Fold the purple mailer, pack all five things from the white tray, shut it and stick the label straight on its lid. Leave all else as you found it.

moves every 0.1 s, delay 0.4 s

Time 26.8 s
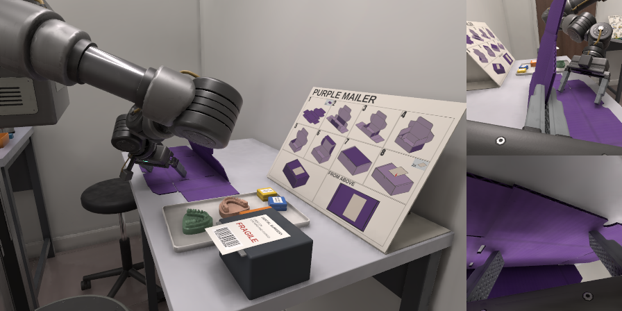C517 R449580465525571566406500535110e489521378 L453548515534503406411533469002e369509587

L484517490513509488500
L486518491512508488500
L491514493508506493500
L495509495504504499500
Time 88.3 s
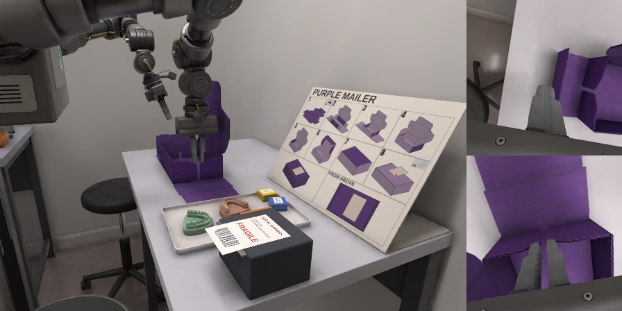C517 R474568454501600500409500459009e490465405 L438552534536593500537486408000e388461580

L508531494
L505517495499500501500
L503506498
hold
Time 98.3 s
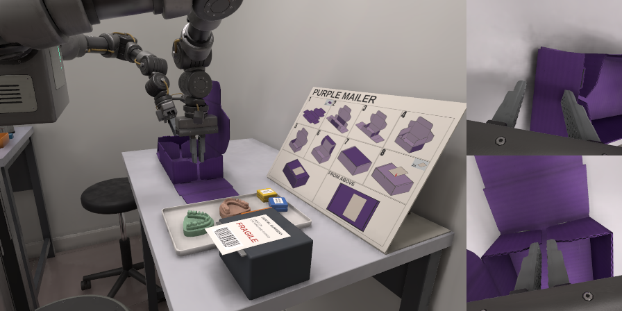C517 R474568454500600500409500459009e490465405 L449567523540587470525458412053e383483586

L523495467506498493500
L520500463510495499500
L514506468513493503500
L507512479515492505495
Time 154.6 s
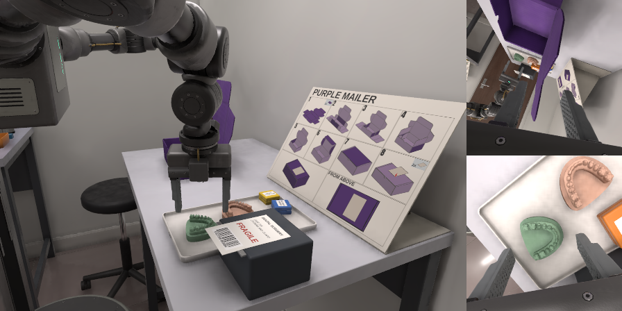C517 R484569382499599514600501504079e473478317 L475524532519557420593517534044e395477580

R500508500
R500505500
hold
hold
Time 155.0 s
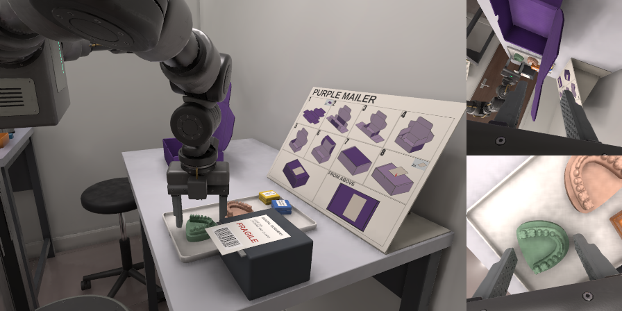C517 R483578382499599514600501503074e474483318 L475524532519557420593517534044e395477580

hold
R500500500500500500483
hold
hold
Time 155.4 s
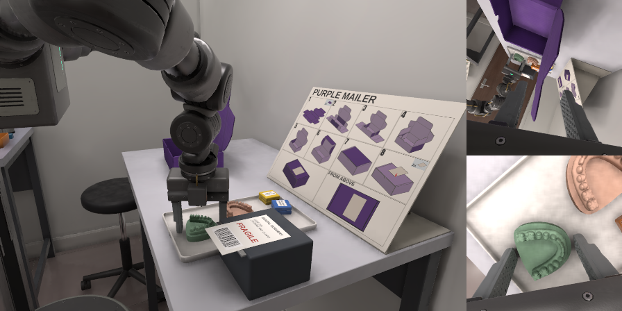C517 R484581382499599514600501503074e475484319 L475524532519557420593517534044e395477580

hold
hold
hold
hold
R500500500500500500490
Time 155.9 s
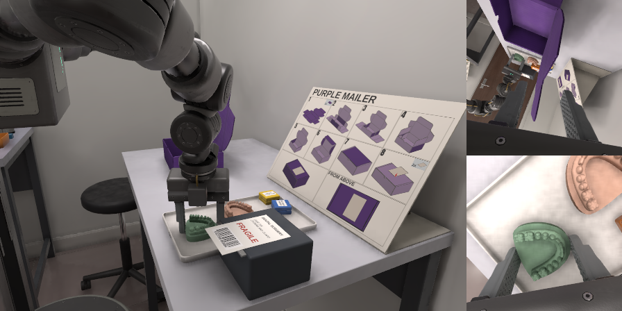C517 R484581382499599514600501503063e475484319 L475524532519557420593517534044e395477580

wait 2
R500494500
R500484500
R500469502500502500500
R499456507500505500500
R499450517500509500500
R499453530500514500500
R498462543500518500500e523470538
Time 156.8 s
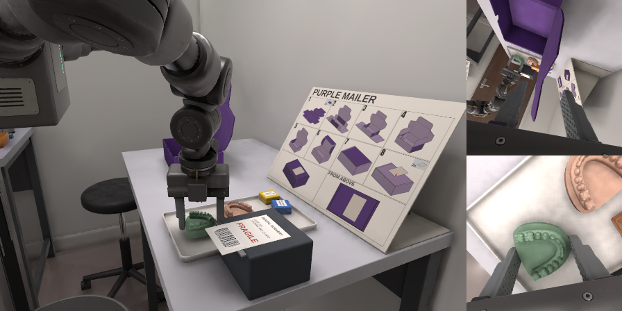C517 R484577382499599514600501503063e474484318 L475524532519557420593517534044e395477580

R498473553500519500500e529469553
R497484558500519500500e530474563
R496492561500520501500e529482569
R493497562500520501500
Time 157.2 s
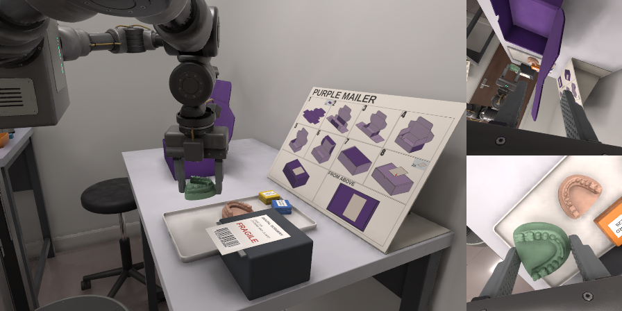C517 R483559390502599515599500488063e475476320 L475524532519557420593516534044e395477580

R490499562500520500500
R486501560500519500500
R485501560501520499500
R483502559501520500500
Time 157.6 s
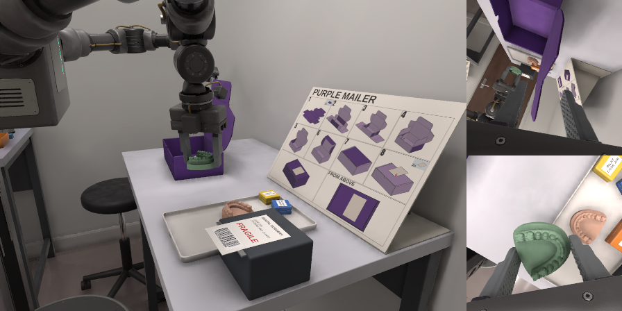C517 R482554411505599513593500463063e487466342 L475524532519557420593517534044e395477580

R482502557500520500500e497495573
R481502556500519500500e492496571
R480502556500519500500e488498568
R480502555501520500500e485502563
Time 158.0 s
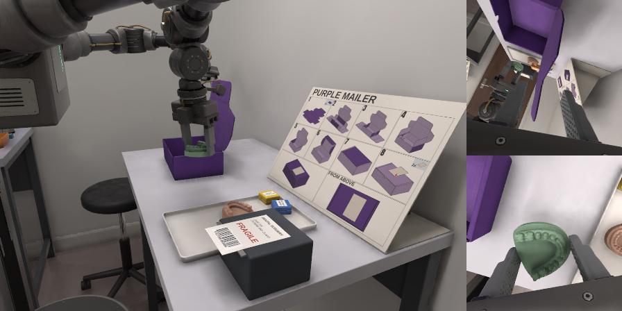C517 R477554435508599511581500441063e493463371 L475524532519557420593517534044e395477580

R480503552500520500500e481502561
R480503550500520500500e475492558
R480502548500519500500e472493555
R481502548501516499500e472496549
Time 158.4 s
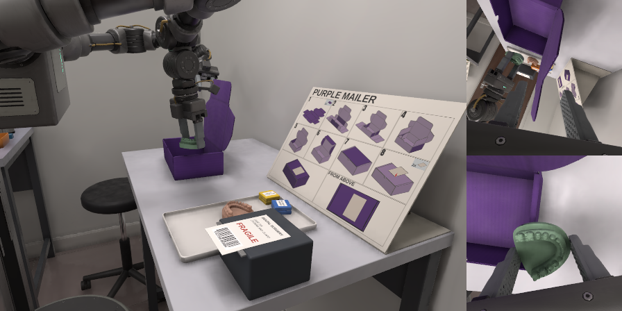C517 R470555456510599509563500422063e491462399 L475524532519557420593517534044e395477580

R481502546501511499500
R482503543
R483502540500502500500
R486502531
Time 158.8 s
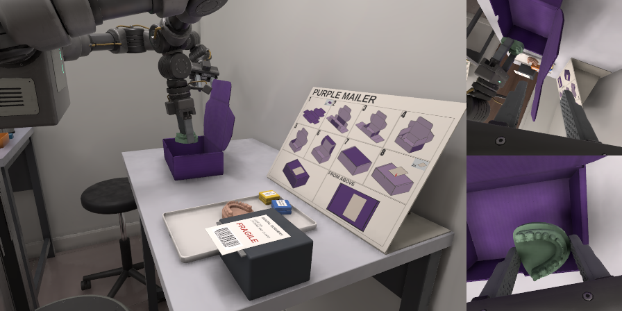C517 R463557475512599505541500409063e482461421 L475524532519557420593517534044e395477580

R492501517
R498500505
hold
hold
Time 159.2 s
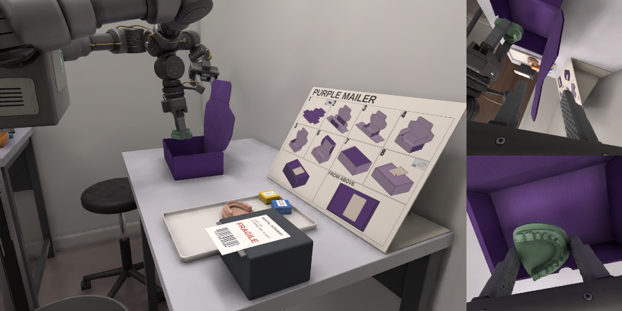C517 R456558492513599504534500406063e472463437 L475524532519557420593517534044e395477580

hold
hold
R499518500
R499537500
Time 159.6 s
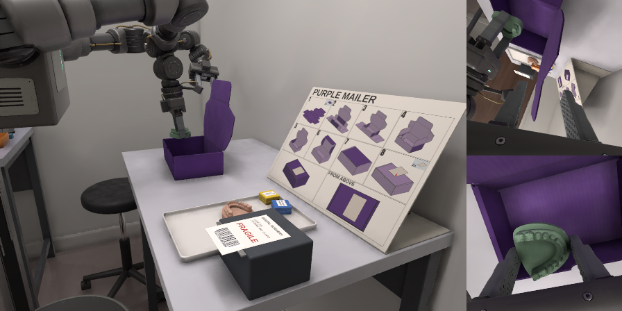C517 R455558494513599505534500406063e469464441 L475524532519557420593517534044e395477580

R499551499
R500548500
R500535500
R499521500
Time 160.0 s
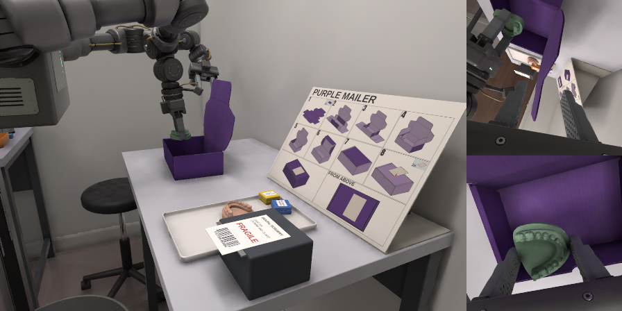C517 R455562494513599504534500406063e470465441 L475524532519557420593516534044e395477580

R500510500
R500506499501500500514
R500503500501500500507
R500501500
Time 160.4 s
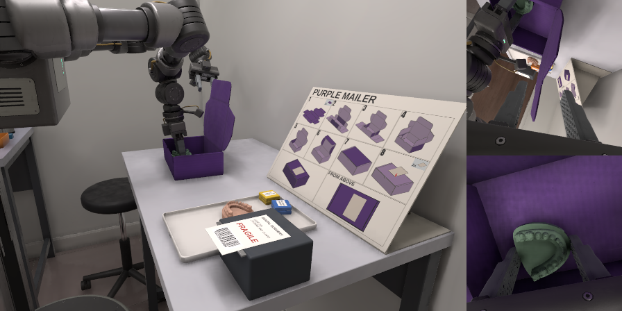C517 R455578494513599505534500406063e470478444 L475524532519557420593517534044e395477580

R500500500
hold
hold
hold
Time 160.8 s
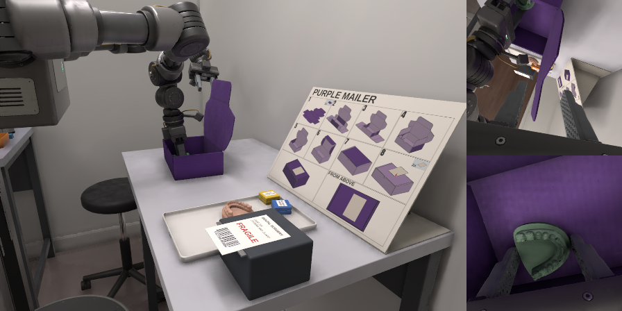C517 R455580494513599505534501406074e470481444 L475524532519557420593517534044e395477580

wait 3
R500497500
R500486500
R500472499500500500510
R502458496e502465492
R505450491
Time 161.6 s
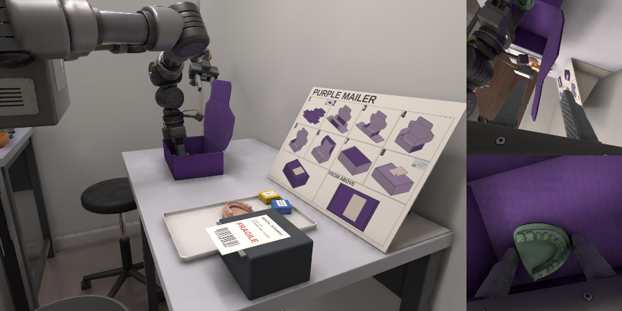C517 R455580494513599505534501406070e470481444 L475524532519557420593517534044e395477580

R512449482
R518455472
R526466461
R530477454500499499500
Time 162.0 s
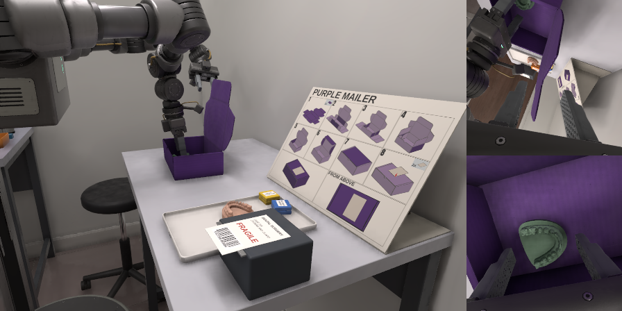C517 R455572494513599506534501406080e471474442 L475524532519557420593517534044e395477580

R533489449500499498500
R534496448501498496500
R534501448501498496500e521494448
R532502447502498495500
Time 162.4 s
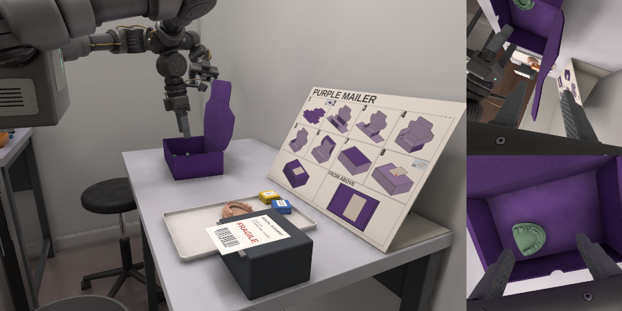C517 R461554485513599506534501406080e476460431 L475524532519557420593517534044e395477580

R531502446502499495500
R529503446502499496500
R528503446501498496500
R526503445501498496500
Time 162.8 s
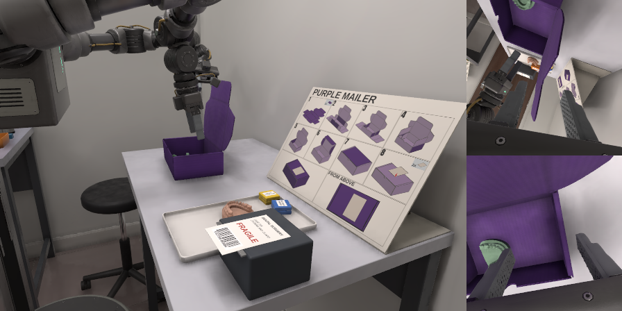C517 R474552465517598508536501407080e486457411 L475524532519557420593517534044e395477580

R523502445501498495500e503504438
R521502447502498495500e499505436
R519502447502498495500e495508435
R518503449502499496500e491511436
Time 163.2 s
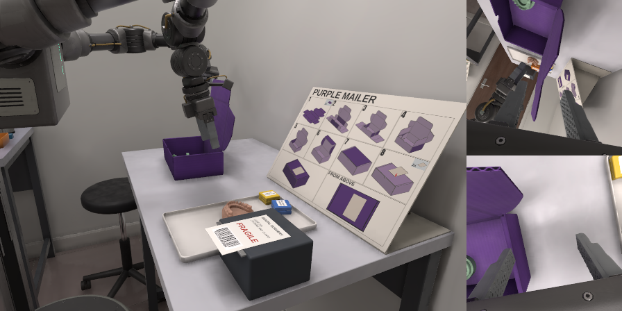C517 R485553445522597511538501408080e491458388 L475524532519557420593517534044e395477580

R516506451501499496500
R514510454501498496500
R513516459501498495500
R511522464502498495500
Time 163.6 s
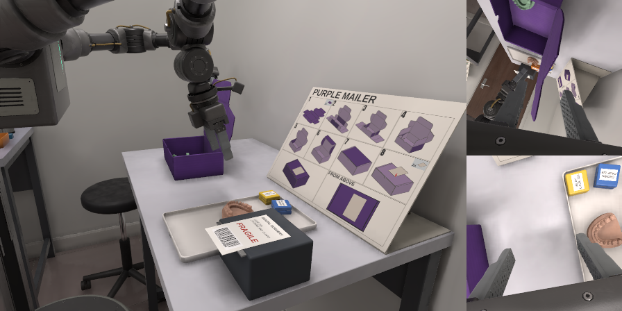C517 R493554424528595514541501409080e491460364 L475524532519557420593517534044e395477580

R508528474
R505530483501499497500
R503520493
R501509498 L500500501
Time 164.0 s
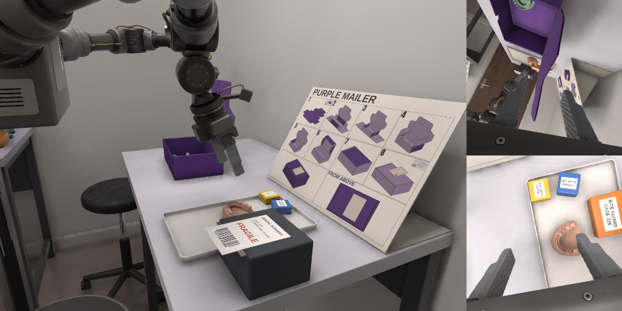C517 R499557407533593516543501410080e486467341 L475524532519557420593517534044e395477580

hold
hold
hold
R498511501500501500493
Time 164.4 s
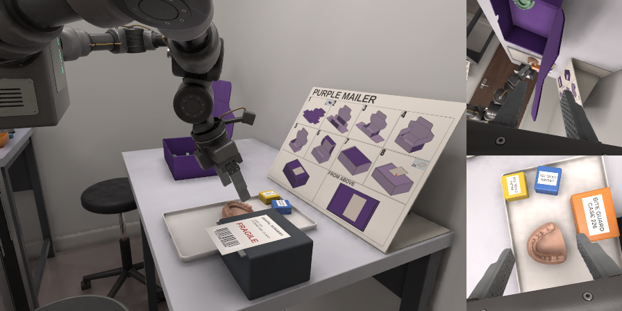C517 R501567399536591518544500410080e483477331 L475524532519557420593517534044e395477580

R496521503e505510508
R496526502
R499522501
R500517500
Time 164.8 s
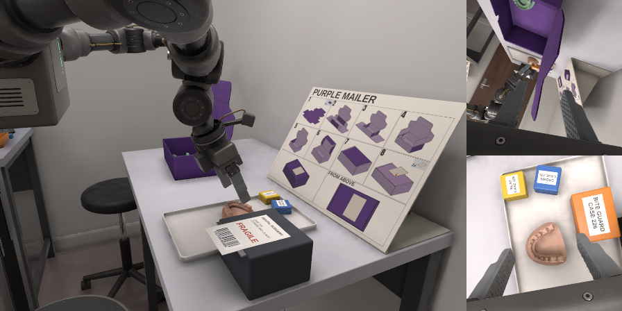C517 R501567399537591518544500410080e483477331 L475524532519557420593517534044e395477580

R499513500
R499508500
R500505500
hold
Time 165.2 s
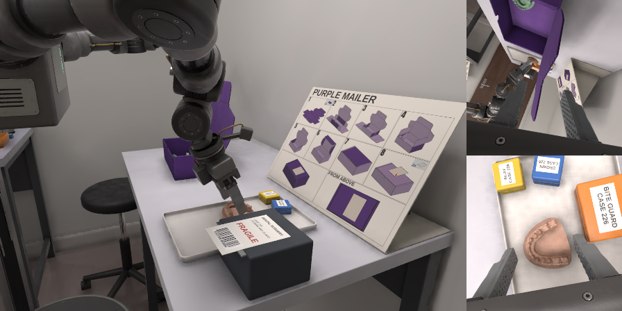C517 R501576400537591518544500410073e485482333 L475524532519557420593517534044e395477580

hold
hold
R499500500500500501484
hold
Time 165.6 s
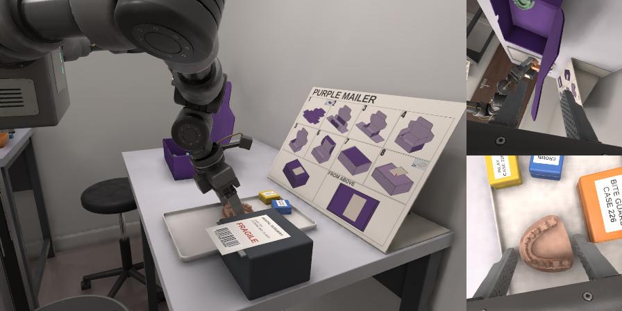C517 R501579400537591518544500410073e485485334 L475524532519557420593517534044e395477580

hold
hold
hold
hold
hold
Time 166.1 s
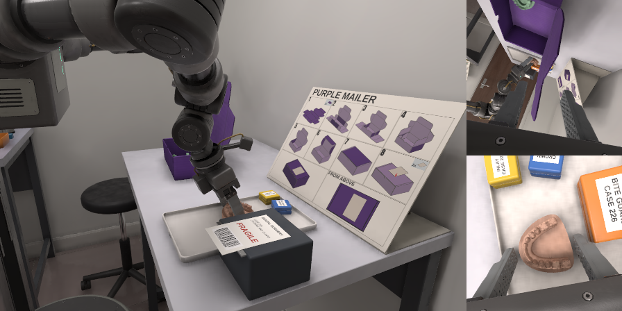C517 R500580400536592518544500410070e485485334 L475524532519557420593517534044e395477580

R500500500500500499490
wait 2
R500495500
R500484500
R500469502
R499454505500501500500e500467505
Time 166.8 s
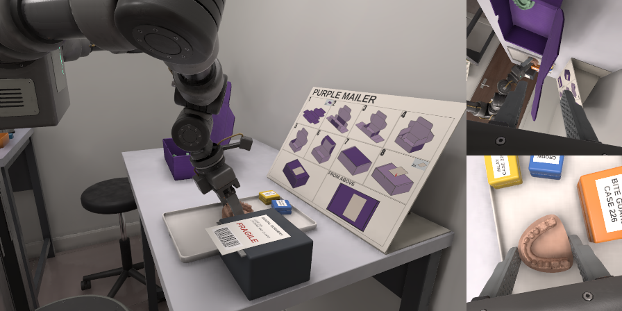C517 R500580400537591518544500410063e485485334 L475524532519557420593517534044e395477580

R496448515e504458516
R492450527500502500500
R488462541500502500500
R485476552500502500500
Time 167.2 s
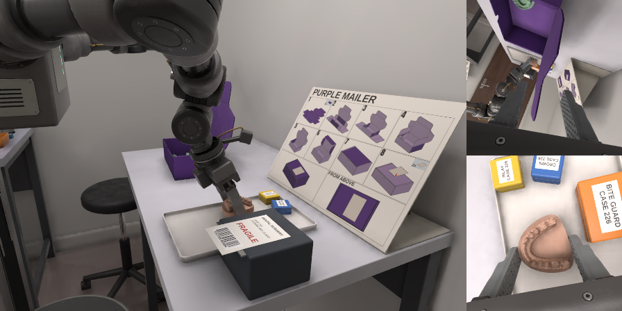C517 R501575400537591518544500410063e485482333 L475524532519557420593517534044e395477580

R483488558499502501500
R481496559499502500500e511480587
R480500559500502500500
R479502558501502500500
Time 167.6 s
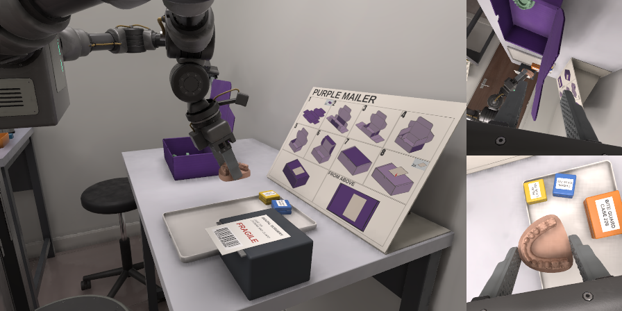C517 R498557409537591518542501409063e487467344 L475524532519557420593516534044e395477580

R478503557501502500500
R478503556500502500500
R479504554500502500500e485499566
R479503553500502500500e481498562
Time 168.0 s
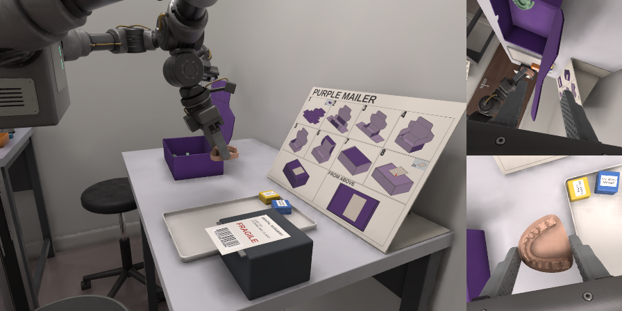C517 R491554431537591516539500408063e492459375 L475524532519557420593517534044e395477580

R480504550e475492559
R480503548500501500500e474493553
R482504545501501500500e476499545
R482504543501501500500
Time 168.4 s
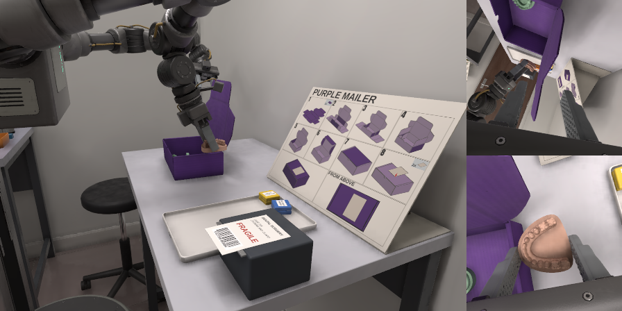C517 R483555452537592515536500407063e489459403 L475524532519557420593517534044e395477580

R486503532
R493501517
hold
R500499499
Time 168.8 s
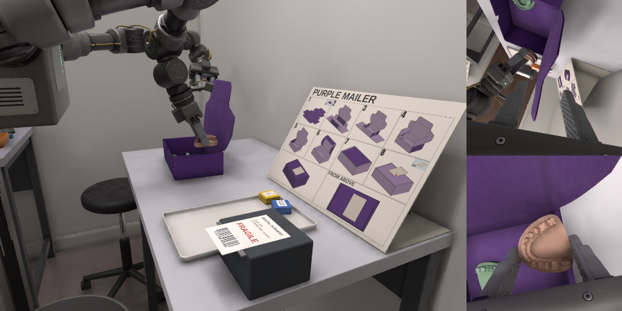C517 R476557471538592514535500406063e480457423 L475524532519557420593517534044e395477580

hold
R500502500
R504517502
R506535503
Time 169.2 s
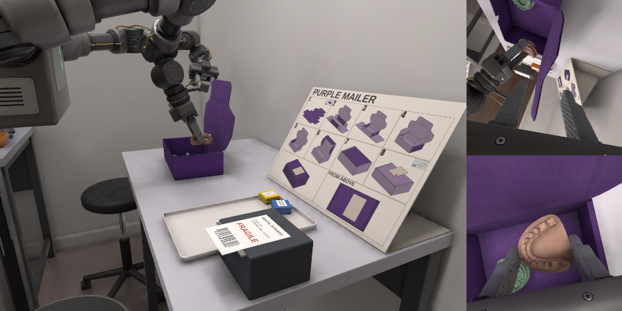C517 R472558480538591514534500406063e476459431 L475524532519557420593517534044e395477580

R507547502
R505547501
R502535500
R500521500
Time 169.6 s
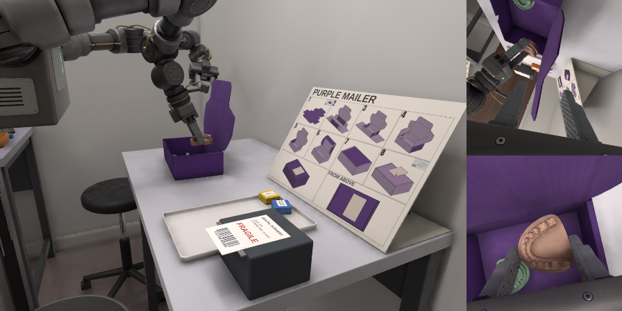C517 R473560480538591514534501406063e476460431 L475524532519557420593516534044e395477580

R499509500
R500506500500500500514
R500503500500500500507
R500502500
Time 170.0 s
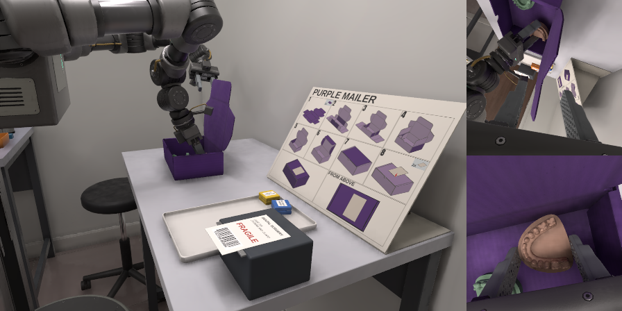C517 R475577480538592514534500406063e478475433 L475524532519557420593517534044e395477580

Re498497502
hold
hold
hold
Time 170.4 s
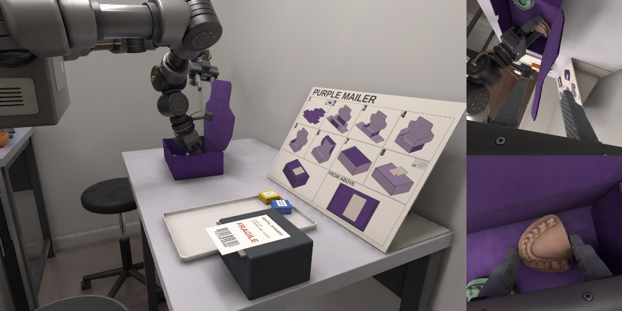C517 R475580481538591514534500406073e478477434 L475524532519557420593517534044e395477580

hold
hold
hold
R500497500
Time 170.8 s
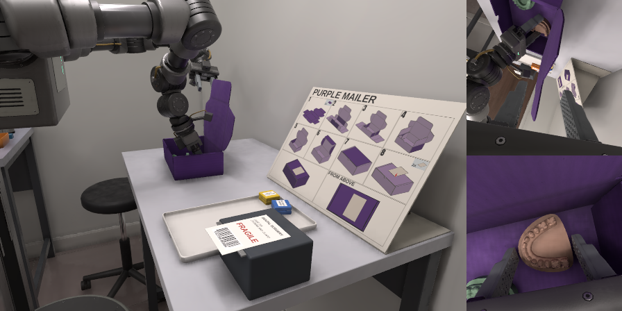C517 R475580481538591514534501406070e478477434 L475524532519557420593517534044e395477580

R500486500
R500473499500500500521
R498462497
R496458494
R495456488
R496459481
R499464471e504467476
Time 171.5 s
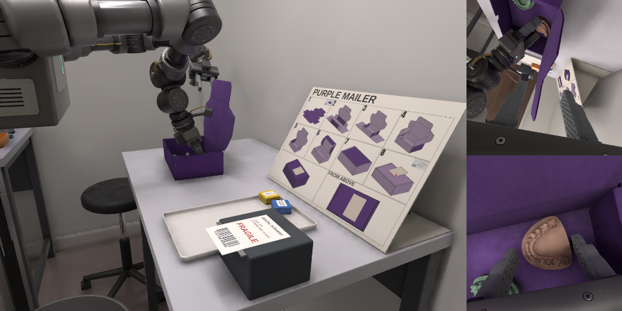C517 R475575481538591514534501406070e478473434 L475524532519557420593517534044e395477580

R502473463500501500500e507471471
R506483456500505501500e510480468
R508493453500511502500e513489467
R511500452501516504500e514496466
